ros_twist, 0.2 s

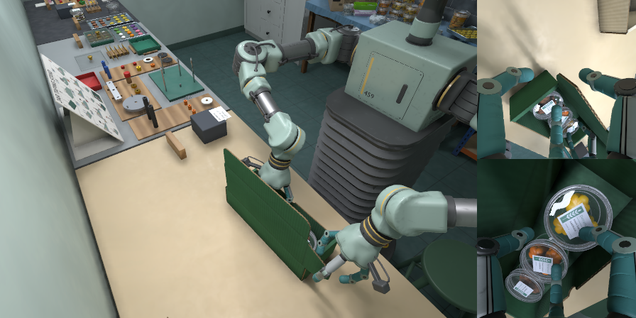R 528 -22 77, 24 1 -97, -97 -5 -24, 70, tips 0 -43 146, 38 21 145, -37 21 145. L 567 245 143, 39 -19 -90, 92 9 38, 71, tips 0 43 145, 38 -22 145, -38 -22 146. Base. Camera 891 365 805, -39 -58 -72, -82 58 -2

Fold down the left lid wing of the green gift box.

right_twist: {linear: {x: 0.002, y: 0.002, z: 0.001}, angular: {x: 0.00, y: 0.00, z: 0.00}}
right_gripper: {position: 0.071}
right_thumb: {thumb_x: 0.000, thumb_y: 0.000, thumb_z: 0.000}
right_index: {index_x: -0.008, index_y: 0.009, index_z: 0.004}
right_middle: {middle_x: -0.006, middle_y: 0.003, middle_z: 0.005}
left_twist: {linear: {x: 0.002, y: -0.007, z: 0.000}, angular: {x: 0.00, y: 0.00, z: 0.00}}
left_gripper: {position: 0.070}
left_thumb: {thumb_x: 0.000, thumb_y: 0.000, thumb_z: 0.000}
left_index: {index_x: 0.000, index_y: 0.000, index_z: 0.000}
left_middle: {middle_x: 0.000, middle_y: 0.000, middle_z: 0.000}
cmd_vel: {linear: {x: 0.000, y: 0.000}, angular: {z: 0.00}}
